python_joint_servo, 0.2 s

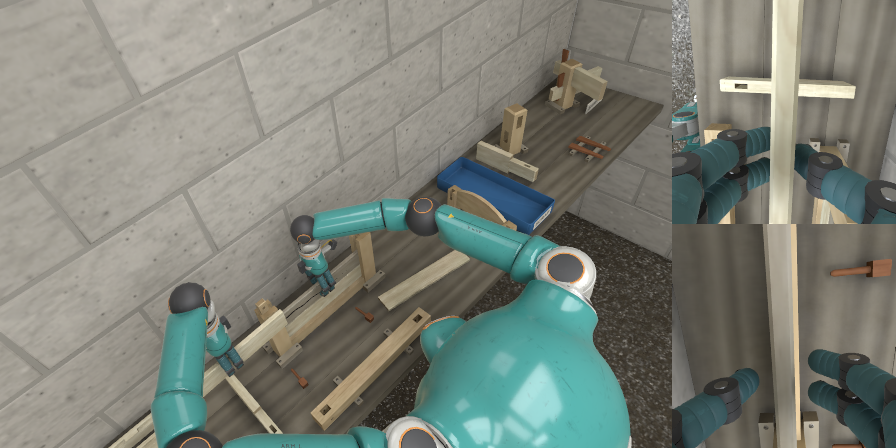R joints 100 19 -82 47 97 -83 -133, 577 2 143, 0 1 -100, -100 -1 0, 32, tips 0 -25 146, 12 24 147, -12 23 147. L joints 118 81 -101 95 -67 86 33, 469 333 301, 0 0 -100, 100 -1 0, 7, tips 0 12 145, 12 -12 146, -12 -12 146. Torso joints 478. Base. Camera -148 396 1219, 58 -39 -72, -67 -73 -14
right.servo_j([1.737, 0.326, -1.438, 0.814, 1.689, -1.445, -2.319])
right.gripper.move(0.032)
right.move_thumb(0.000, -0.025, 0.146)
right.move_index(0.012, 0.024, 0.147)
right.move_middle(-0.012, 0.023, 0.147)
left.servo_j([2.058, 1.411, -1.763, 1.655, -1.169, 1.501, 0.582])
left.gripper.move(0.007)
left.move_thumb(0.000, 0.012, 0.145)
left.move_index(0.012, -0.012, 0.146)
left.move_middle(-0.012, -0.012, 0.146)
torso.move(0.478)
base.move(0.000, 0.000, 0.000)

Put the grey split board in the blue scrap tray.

right.servo_j([1.737, 0.327, -1.438, 0.816, 1.689, -1.445, -2.318])
right.gripper.move(0.030)
right.move_thumb(0.000, -0.023, 0.146)
right.move_index(0.012, 0.021, 0.147)
right.move_middle(-0.012, 0.021, 0.147)
left.gripper.move(0.000)
left.move_thumb(0.000, -0.002, 0.138)
left.move_index(0.012, -0.003, 0.142)
left.move_middle(-0.012, -0.001, 0.142)
